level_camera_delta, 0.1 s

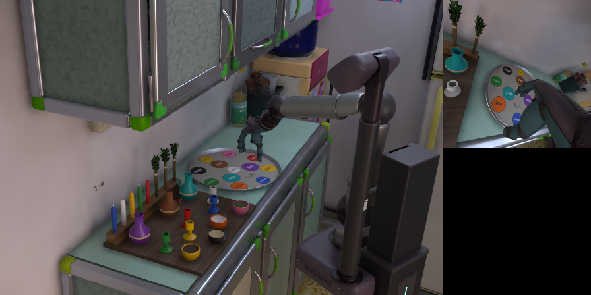R 125 819 1773, 0 100 0, -61 0 79, 76, tips 15 1 124, 24 90 125, 6 94 125, -10 40 66, -22 39 60. Base. Camera 976, 1 41 91, 100 -3 0

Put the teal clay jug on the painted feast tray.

R446505478500483500478t500513500i500488500m500488500r500500500l500500500
